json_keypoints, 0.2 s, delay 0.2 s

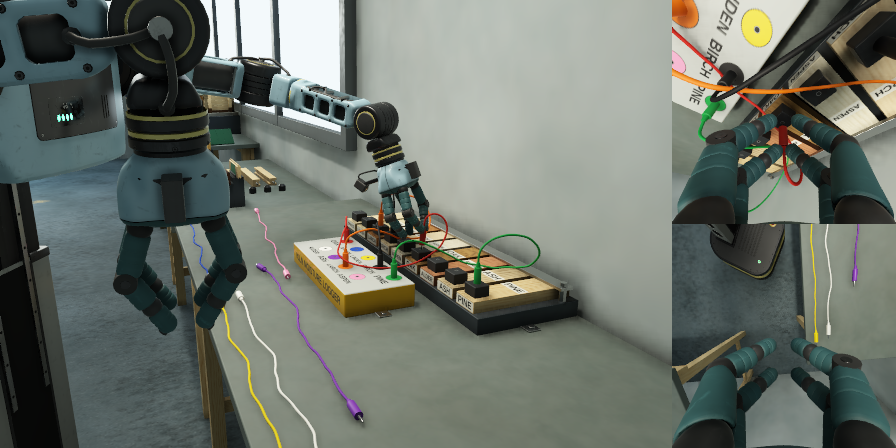R 442 -364 228, -4 8 -100, 91 42 0, 14, tips 19 -15 131, 19 15 131, -19 15 131, -19 -15 131. L 602 297 112, 35 -13 -93, 34 94 0, 14, tips 19 15 131, 19 -15 131, -19 -8 130, -19 9 131. Base. Camera 649 -774 419, -18 95 -27, 98 18 -2
{"right": {"points": [446.6, -373.7, 347.7, 426.4, -371.5, 228.3, 457.0, -357.1, 228.2], "thumb": [18.6, -15.3, 130.9], "index": [18.6, 14.8, 131.2], "middle": [-18.6, 15.3, 131.2], "ring": [-18.6, -15.0, 131.0]}, "left": {"points": [559.5, 312.1, 223.4, 607.2, 312.8, 112.0, 595.9, 281.2, 112.0], "thumb": [18.6, 14.9, 131.5], "index": [18.6, -14.9, 131.1], "middle": [-18.6, -8.5, 129.8], "ring": [-18.6, 9.1, 130.6]}, "base": [0.0, 0.0, 0.000]}

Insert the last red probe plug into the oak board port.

{"right": {"points": [447.0, -373.6, 347.7, 426.7, -371.5, 228.2, 457.5, -357.0, 228.1], "thumb": [18.6, -14.9, 131.6], "index": [18.6, 15.0, 131.3], "middle": [-18.6, 15.8, 131.1], "ring": [-18.6, -15.6, 131.2]}, "left": {"points": [558.1, 311.3, 213.9, 605.5, 312.1, 102.4, 594.2, 280.5, 102.5], "thumb": [18.6, 15.0, 131.5], "index": [18.6, -15.4, 131.3], "middle": [-20.6, 0.3, 126.7], "ring": [-20.6, 0.0, 126.7]}, "base": [0.0, 0.3, 0.000]}
